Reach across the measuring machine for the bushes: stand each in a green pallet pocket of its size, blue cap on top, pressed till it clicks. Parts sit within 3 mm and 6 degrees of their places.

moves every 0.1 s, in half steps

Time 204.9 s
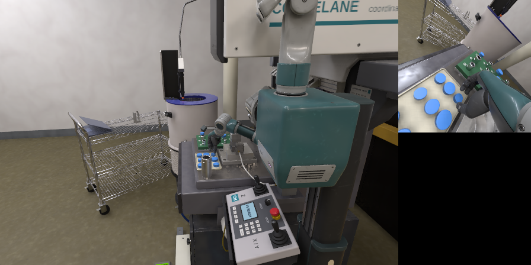C521 R516645548500600500467500594027t515526625i524568626m506568626r490541566l479539560e592612478

hold
R498498499
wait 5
R497500500
hold
hold
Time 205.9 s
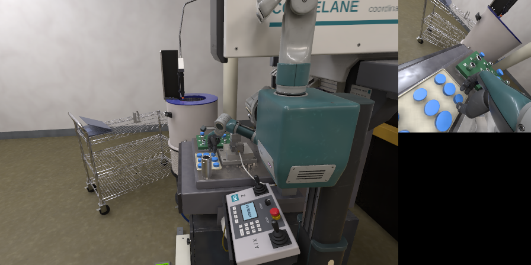C521 R515645549500600500467500594027t515526625i524568626m506568626r490541566l479539560e591612478

hold
R503508500t500498500i500502500m500503500
R503520502
R502528501t500498500
R500530500
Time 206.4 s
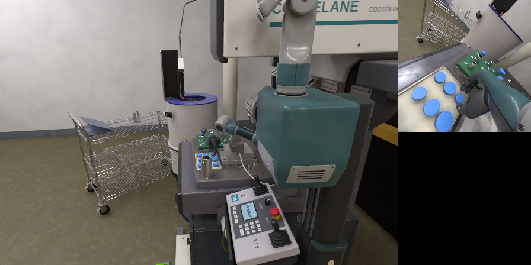C521 R516648549500600500467500594031t515524625i524570626m506570626r490541566l479539560e591613477

R500522497
R500514497
R500506497
R501508498
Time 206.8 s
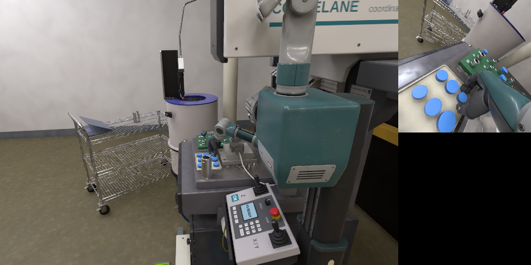C521 R516651549500600500467500594032t515524625i524570626m506571626r490541566l479539560e591614476

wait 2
Ri499501500
Rm501500500
R500508497i499501500
Ri500501500
hold
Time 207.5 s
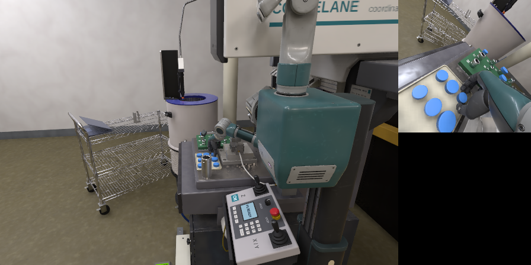C521 R516652550500600500467500594032t515523624i523570625m507570625r490541566l479539560e591614477

R502506497t500505500i500495500m500495500
R502500494
R502498494t500506500i500494500m499495500
Rt500502499i500497499m500499499
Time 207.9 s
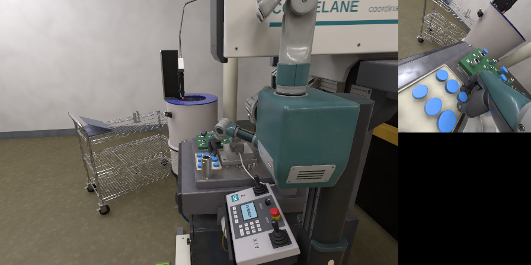C521 R516651549500600500467500594023t515528625i524566626m506566625r490541566l479539560e591614476

Rt501506498i500496499m500497499r500500499l500500499
Rt501511497i499494498m500494498r500500497l500500497
R500490497t501513497i499493498m499493498l501500497
R500476497r500500497
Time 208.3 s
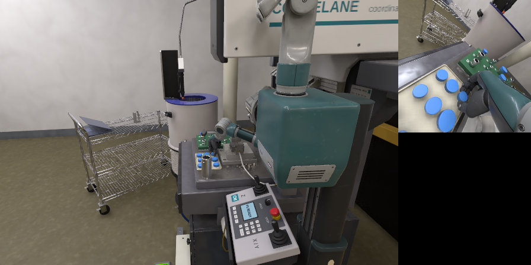C521 R516650549500600500467500594019t515530624i523564625m506564625r490541563l479539557e591614476

R498454499r500500497l501501498
R498430499l501500498
R499420507r500500497l500500498e498472534
R500428523r500500497l500500498
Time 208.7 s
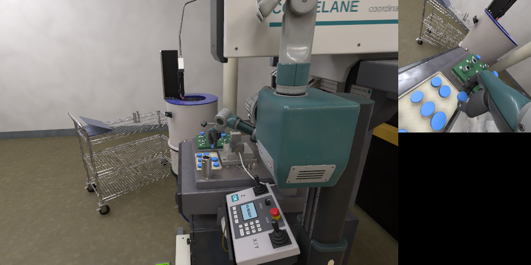C521 R516639550500600500467500595018t515530624i523564625m506564625r490540561l479540555e592610480

R502446550
R504464579t500511497r500501497l500501498
R504478599
R505488608
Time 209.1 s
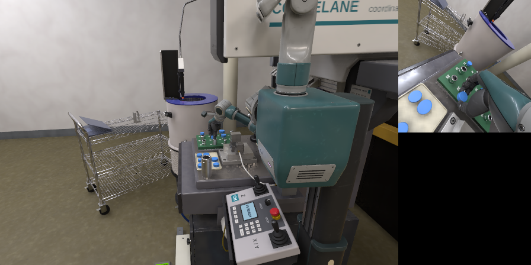C521 R517631567500600499467501594018t515530624i523564625m506564625r490541557l479541552e587604489

R505494603501492498500r499501499l500501498
R506498593503480500500
R504500582503472500500
R504502572502468501500r500501499
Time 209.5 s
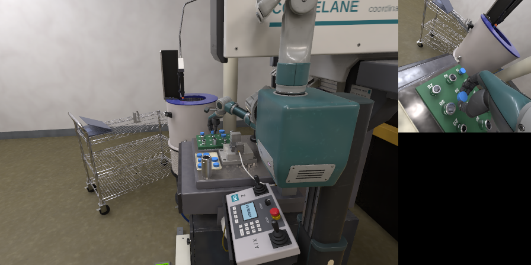C521 R518630584500600499457501590018t515530624i523564625m506564625r490542557l478542551e580597499

R504504556502472501500
R505508539502480501500
R503506522503490500500e485482516
R501504508
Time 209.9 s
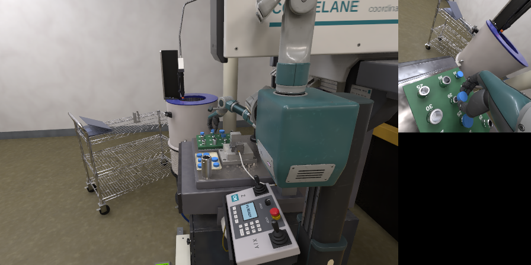C521 R519632594500600500444500583018t515530624i523564625m506564625r490543556l478542551e576592503

hold
R499502494
hold
hold
hold
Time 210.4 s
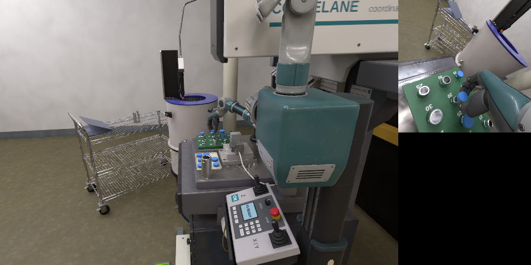C521 R519632594500600500444500583018t515530624i523564625m506564625r490543556l478542551e576592503

R501518496
R502534494
R502536494
R500522497
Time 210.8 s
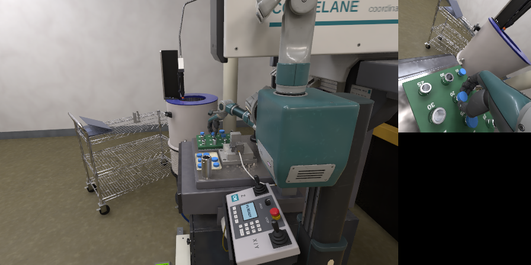C521 R519638593500600500444500583018t515530624i523564625m506564625r490543556l478542551e576594502

R500516497
R500512497
R500512497
R501512496
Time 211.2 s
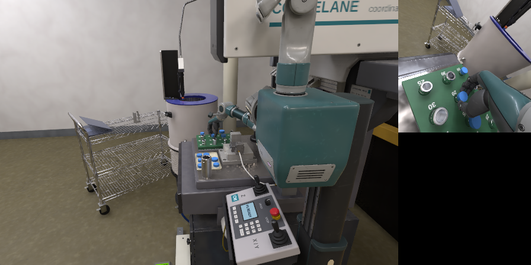C521 R519640593500600500444500583018t515530624i523564625m506564625r490543556l478542551e575595502

hold
R500502497
hold
hold
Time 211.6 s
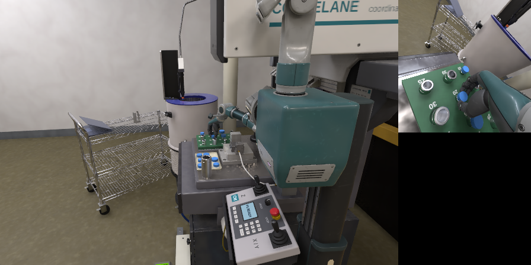C521 R519642593500600500444500583018t515530624i523564625m506564625r490543556l478542551e575595502

hold
Rt500506498i500497499m500497499
Rt500499500i500499500m500499500
Ri500501500m500501500
Rt500499500i500502500m500502500
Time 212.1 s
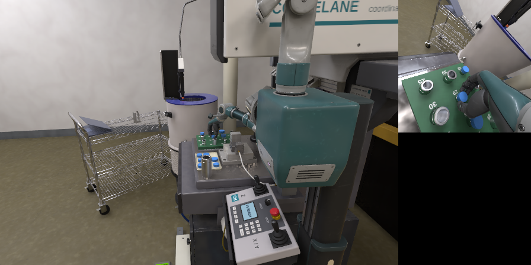C521 R519642593500600500444500583021t514528624i524564625m506564625r490543556l478542551e575595502

Rt500499500i500503500m500503500
Rt500497500i500503500m500503500
Rt500494500i500505500m500505500r500500503l500499503
Rm500505500r500499504
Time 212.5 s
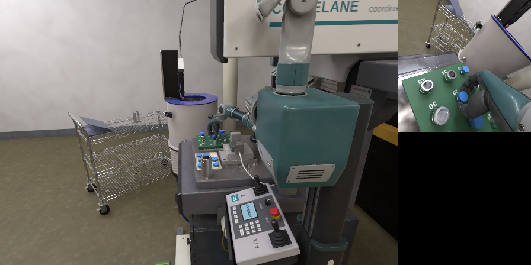C521 R519642593500600500444500583028t514526624i524568625m506568625r490543556l478541551e575595502

Rr500498507l501498506
Rt501499500l500499503
R500490497r500500504
R499478494i500501500m501500500r500500502l500500502
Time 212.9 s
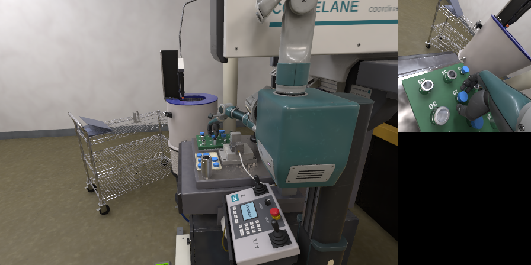C521 R519641593500600500444500583034t515522624i524571625m506572625r490541563l478540556e575595502

R500466484r500500502
R499460466
R498464438r500500502l501500502
R496474411
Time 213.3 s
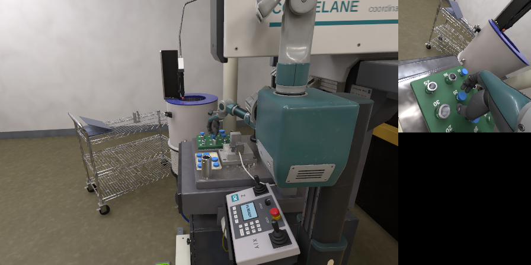C521 R519634587500600501444500583034t515522624i524572625m507572625r490541565l478540558e580596500

R497488394
R495496389
R496500388e543526452
R496500388497504500500e540524452
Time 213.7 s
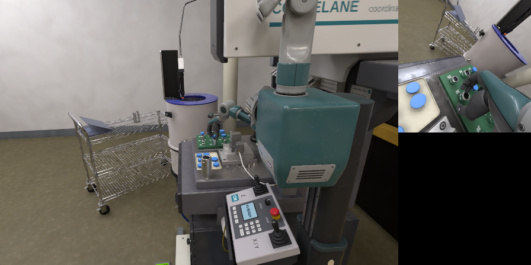C521 R518633566500600501444499583034t515522624i524572625m507572625r490541566l479540559e590603489

R496502388497514500500
R495502392497526500500
R495508397498530499500
R496518405500530500500
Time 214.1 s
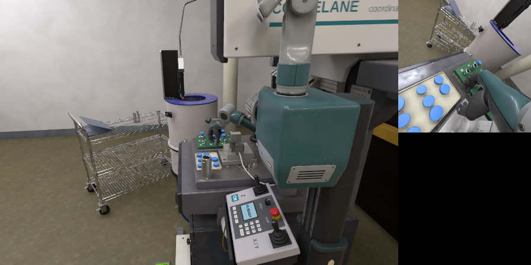C521 R518633545500600501457499590034t515522624i524572625m507572625r490541566l479540559e595609478

R495534425500522500500
R496546456498512499500
R498548480498504499500
R499540494
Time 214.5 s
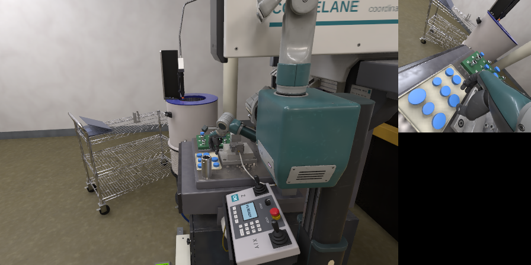C521 R517641534500600500467500594034t515522624i524572625m507572625r490541566l479540559e595615470

R500524497
R500512497
R500506497
hold
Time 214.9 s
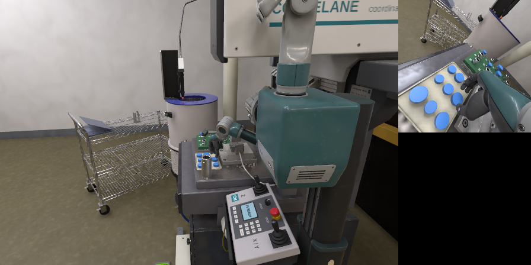C521 R517645534500600500466500594034t515522624i524572625m507572625r490541566l479540559e595616469

hold
hold
R500506497t500496500i500503500m500504500
R500516497
R500524497
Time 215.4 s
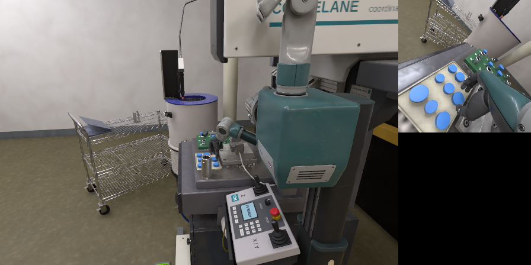C521 R517646534500600500466500594039t515520624i524574625m507575625r490541566l479540559e595616468

R498524499e501500496
R500520497
R500514497
R500508497
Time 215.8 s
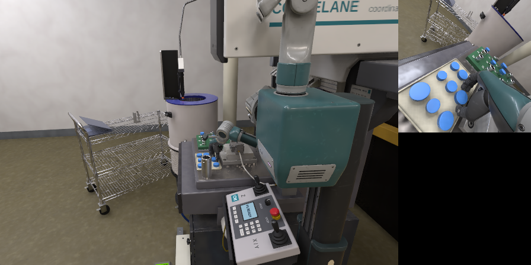C521 R517651534500600500466500594042t515519624i524575625m507576625r490541566l479540559e595616467

hold
hold
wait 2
Rt500505500i500496500m500496500
R500500500
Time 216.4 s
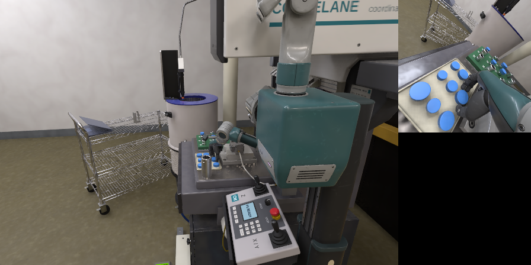C521 R517651534500600500466500594038t515521624i524573625m507574625r490541566l479540559e595617467

Rm500496500
Rt500503500i500496500m500496500
R500500497i500499500m500499500
Rt501506499i499498500m499498500r500500498l500500499
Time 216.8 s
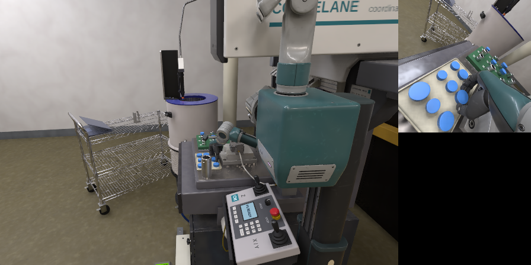C521 R517651534500600500466500594032t515523624i524570625m507571625r490541566l479540559e595616467

Rt501512498i499496499m499496499r500500497l500500497
R498498499i499495499
R498484499t501511498i500493499m500494498r500500497
R498466499i500492499m500493498r500500497l501501498
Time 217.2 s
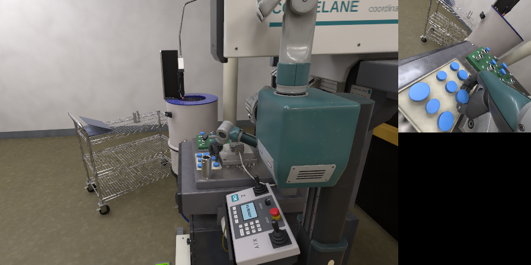C521 R517649534500600500466500594029t515526624i524570625m506570625r490541563l479540556e595616467

R500438497l501501498
R498418499t500511497r500500497l501501498
R496414512l500500498
R491428528i499494499m500495499r500500497l500500498
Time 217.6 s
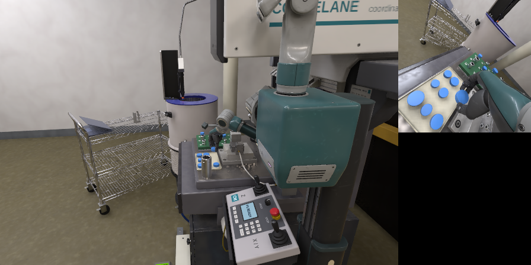C521 R517636535500600500466500594029t515525624i524569625m506569625r490541560l479541554e595614472

R483448560e469474565
R475466587r500501497l500501498e460470570
R471482605e450470570
R469492608500502500500e448470563
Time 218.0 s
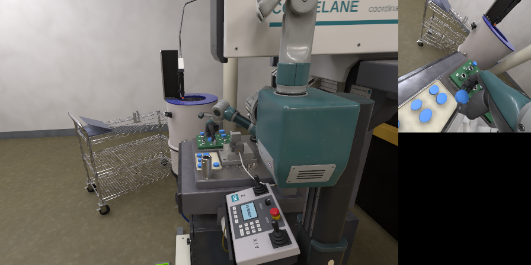C521 R513628551500600500466500594029t515525624i524569626m506569625r490541557l479541552e587608486

R470498609
R472498607t501510498r499501499
R472500607m500495498
R471500605r499502499
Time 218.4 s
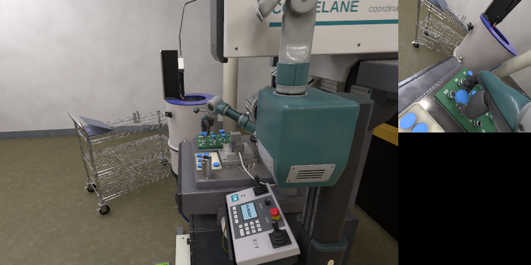C521 R506628576500600499467501594029t514525624i524569626m506569625r490542556l478542551e576601497

R474502594i499495498
R480502578
R488506554
R494508533t502512498i499494499
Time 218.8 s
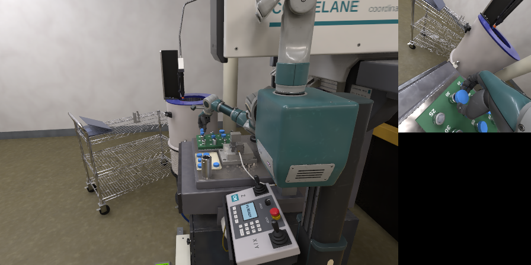C521 R502629591500600499467501594029t515525624i524569625m506569625r489543556l478542551e565594505

R497508513
R500504503
Rt501512497
hold
Rt500510498
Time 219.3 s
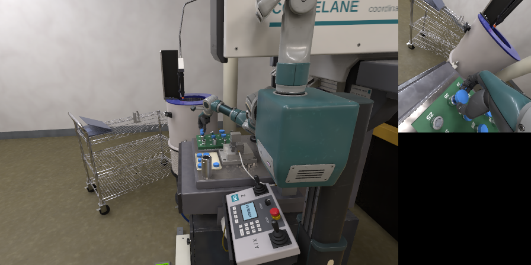C521 R502630592500600500467500594029t515525624i524569625m506569625r489543556l478542551e564593506

hold
hold
hold
Ri499495499m500496499
R501500496t501510498
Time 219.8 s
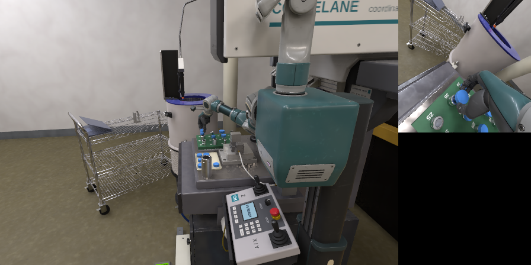C521 R502630592500600500467500594029t515525624i524569625m506569625r489543556l478542551e564593506

Rt501509498
hold
hold
R501514496
R502530494e498504499
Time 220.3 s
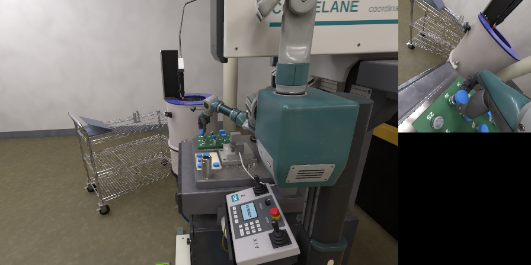C521 R502631592500600500467500594029t515525624i524569625m506569625r489543556l478542551e564594505

R502534494e498504499
R501522496
R500514497
R501512498
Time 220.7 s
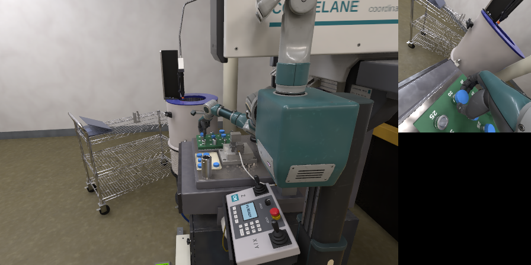C521 R502637592500600500467500594029t515525624i524569625m506569625r489543556l478542551e564595505

R501510498
R501512496
hold
R501502496
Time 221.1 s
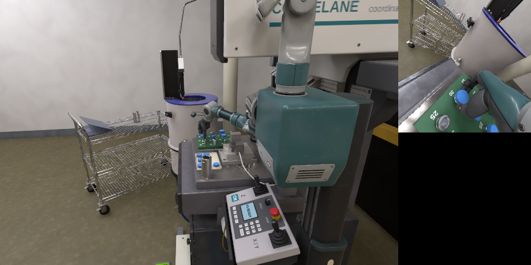C521 R502639592500600500467500594029t515525624i524569625m506569625r489543556l478542551e564596504

hold
hold
Rt500505499i500497500m500498500
Rt500499500i500499500m500499500
Ri500501500m500501500
